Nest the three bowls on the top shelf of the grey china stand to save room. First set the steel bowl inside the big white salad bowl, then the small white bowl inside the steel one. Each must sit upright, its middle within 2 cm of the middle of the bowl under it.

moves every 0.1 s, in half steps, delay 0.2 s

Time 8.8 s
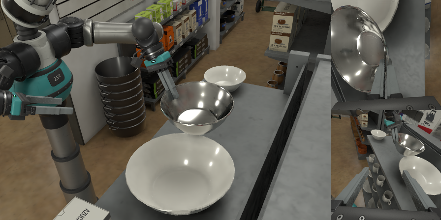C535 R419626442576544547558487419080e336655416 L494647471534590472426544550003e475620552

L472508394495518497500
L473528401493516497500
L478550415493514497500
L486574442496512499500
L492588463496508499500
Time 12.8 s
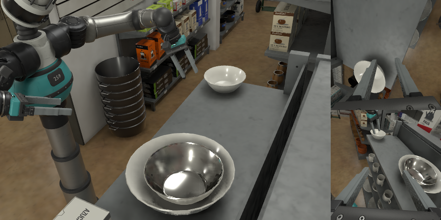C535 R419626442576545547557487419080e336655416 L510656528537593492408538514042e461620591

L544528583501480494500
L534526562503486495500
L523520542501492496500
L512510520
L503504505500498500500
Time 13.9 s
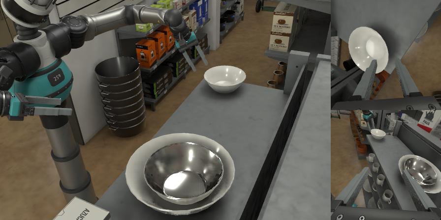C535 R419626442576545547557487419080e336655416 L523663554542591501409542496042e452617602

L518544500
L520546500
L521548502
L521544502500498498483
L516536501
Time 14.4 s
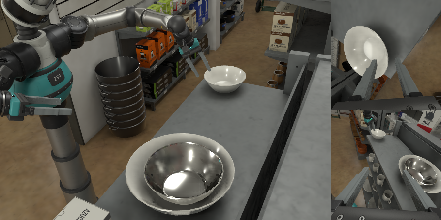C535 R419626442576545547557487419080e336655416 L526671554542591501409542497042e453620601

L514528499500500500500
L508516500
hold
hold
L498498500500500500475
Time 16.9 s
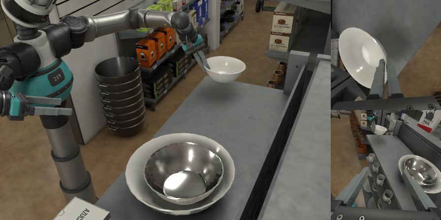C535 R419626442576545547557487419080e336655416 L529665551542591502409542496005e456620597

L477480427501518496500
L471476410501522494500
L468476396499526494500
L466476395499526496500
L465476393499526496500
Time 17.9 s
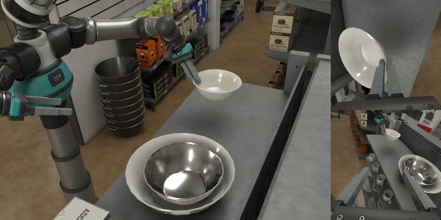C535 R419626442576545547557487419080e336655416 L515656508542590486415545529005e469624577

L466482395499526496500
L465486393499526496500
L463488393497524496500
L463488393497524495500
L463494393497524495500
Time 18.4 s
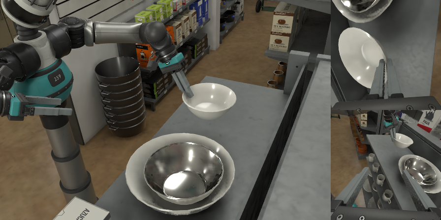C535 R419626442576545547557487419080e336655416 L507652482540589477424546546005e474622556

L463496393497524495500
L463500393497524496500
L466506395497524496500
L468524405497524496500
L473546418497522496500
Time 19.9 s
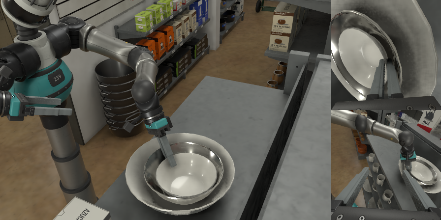C535 R419626442576545547557487419080e336655416 L489678429529587460455549574005e466632521

L500502502498500502508
hold
L498506502
L497496505
L494482509
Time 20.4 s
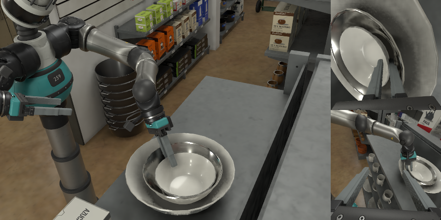C535 R419626442576545547557487419080e336655416 L490678429528587459454549574012e466631521

L489460517e507494515
L483442524
L478432531502500500500
L473424536502500502500
L469420539505498505540
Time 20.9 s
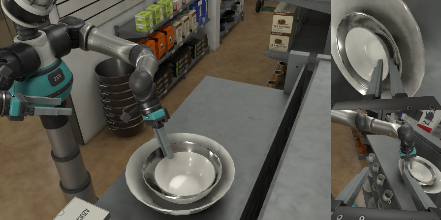C535 R419626442576545547557487419080e336655416 L487670432528587459454550574013e468630524

L468418541508496509540
L470422541510494510540
L471428539512494510540
L474442532512494510540
Re500502500 L480458523510496508539e500458498
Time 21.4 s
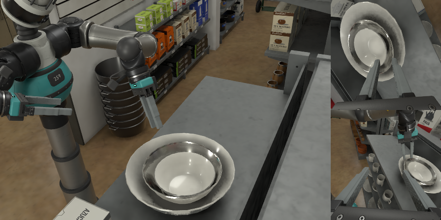C535 R419626442576545547557487419080e336655416 L480651442526589463451545574027e471619527

L489476515505498505500e501468506
L497490507e501484506
hold
hold
hold
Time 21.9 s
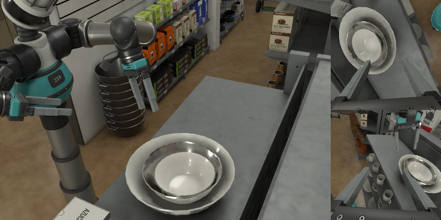C535 R419626442576545547557488419080e336655415 L476639448521593471445536575077e471610527

hold
hold
hold
hold
hold
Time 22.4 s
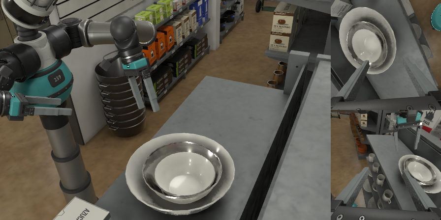C535 R419626442576545547557487419080e336655415 L476639448521593471445536575080e471610527

hold
hold
hold
hold
hold
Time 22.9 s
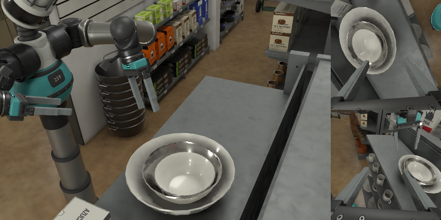C535 R419626442576545547557487419080e336655415 L476639448521593471445536575080e471610527

done
